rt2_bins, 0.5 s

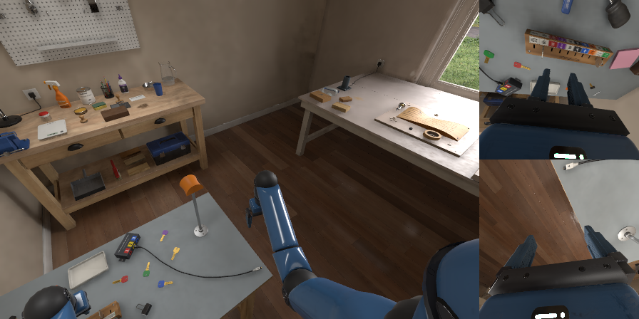R 564 -244 151, 0 0 -100, 0 100 0, 94. L 423 387 135, 23 22 -95, -38 92 12, 36. Base. Camera 112 -24 900, 73 -21 -65, -28 -96 0

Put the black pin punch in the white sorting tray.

0 128 128 128 128 128 128 0 92 221 124 148 90 178 157 128 128 128
